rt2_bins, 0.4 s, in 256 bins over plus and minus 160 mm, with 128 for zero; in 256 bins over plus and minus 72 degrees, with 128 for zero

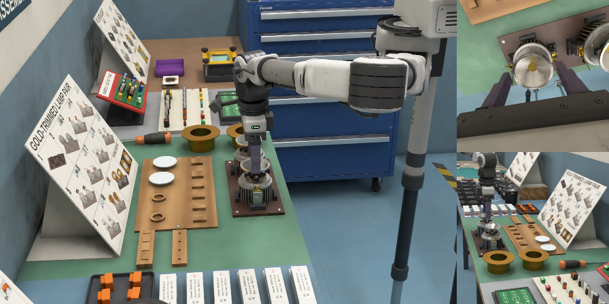R 573 -14 110, -1 0 -100, -7 -100 0, 76. Base. Camera 766 1242 741, -10 -90 -43, -99 12 -2

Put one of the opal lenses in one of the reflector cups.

0 174 103 129 128 128 129 78 128 128 128
